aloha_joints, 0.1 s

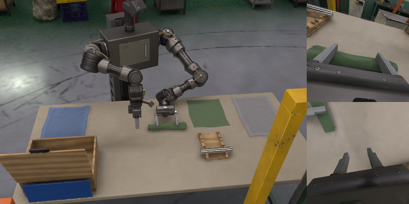R joints 114 18 -119 93 -68 12 93, 593 -188 117, 17 -6 -98, 92 -34 18, 51. L joints 62 20 -107 108 49 -65 -132, 598 6 40, 90 -32 -31, -34 -94 0, 109. Torso joints 641. Base. Camera 1719 -647 1259, -70 35 -63, 43 90 1
[1.080, 0.342, -1.866, 1.887, 0.863, -1.131, -2.298, 0.99, 1.997, 0.323, -2.079, 1.630, -1.191, 0.205, 1.626, 0.46, 0.641, 0.000, 0.000, 0.000]

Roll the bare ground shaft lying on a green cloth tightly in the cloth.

[1.070, 0.343, -1.812, 1.851, 0.732, -1.120, -2.223, 0.99, 1.997, 0.322, -2.080, 1.628, -1.191, 0.206, 1.624, 0.46, 0.641, 0.000, 0.000, 0.000]
